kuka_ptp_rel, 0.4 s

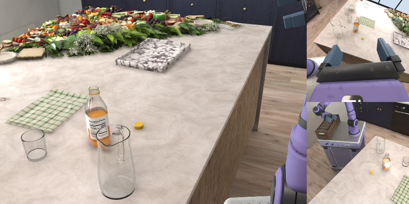R joints 108 0 -14 111 65 100 43, 166 -484 530, 92 -22 -33, -10 -93 35, 94. Camera 569 497 792, -3 -88 -48, -100 4 -2

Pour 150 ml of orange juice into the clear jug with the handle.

PTP_REL {A1 -6.12, A2 3.85, A3 4.02, A4 2.42, A5 1.66, A6 -4.76, A7 -0.93}
